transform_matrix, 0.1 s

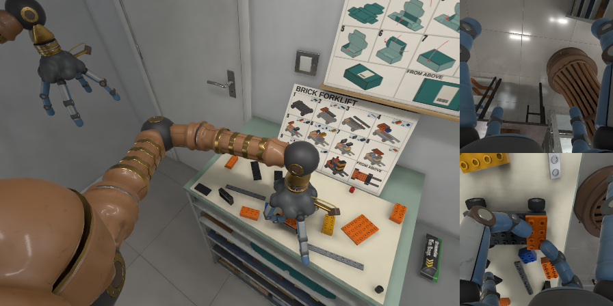R 239 -676 57, -1 0 -100, 14 99 0, 25, tips 0 -22 163, 133 0 169, 0 22 163, -138 0 164. L 745 -120 335, 0 0 -100, 0 -100 0, 195, tips 0 110 179, 110 0 179, 0 -110 179, -110 0 179. Base. Camera -73 -448 748, 69 -14 -71, -29 -95 -9
right matrix: -0.991 0.136 -0.009 0.239 0.136 0.991 0.005 -0.676 0.009 0.004 -1.000 0.057; gripper: 0.025; thumb: 0.000 -0.022 0.163; index: 0.133 0.000 0.169; middle: 0.000 0.022 0.163; ring: -0.138 0.000 0.164
left matrix: 1.000 0.000 -0.002 0.745 0.000 -1.000 0.002 -0.120 -0.002 -0.002 -1.000 0.335; gripper: 0.195; thumb: 0.000 0.110 0.179; index: 0.110 0.000 0.179; middle: 0.000 -0.110 0.179; ring: -0.110 0.000 0.179
base: 0.000 0.000 0.000

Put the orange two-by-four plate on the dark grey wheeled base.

right matrix: -0.991 0.136 -0.009 0.239 0.136 0.991 0.005 -0.677 0.009 0.004 -1.000 0.055; gripper: 0.010; thumb: 0.000 -0.021 0.162; index: 0.139 0.000 0.164; middle: 0.000 0.018 0.160; ring: -0.139 0.000 0.164
left matrix: 1.000 0.000 -0.002 0.745 0.000 -1.000 0.003 -0.120 -0.002 -0.003 -1.000 0.335
base: 0.000 0.000 0.001
